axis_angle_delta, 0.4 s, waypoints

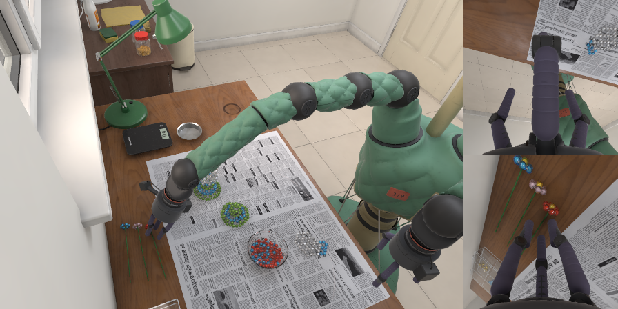R 648 -706 33, 32 -29 -90, -91 -36 -20, 27. L 554 -101 165, 0 0 -100, 0 -100 0, 102. Camera 1004 -364 881, -64 -23 -74, -40 92 6

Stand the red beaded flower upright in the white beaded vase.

right position: 0.3 -0.2 -2.2; rotation: -0.04 0.15 0.99 0.4; gripper: 1.6
left position: 0.0 0.0 0.0
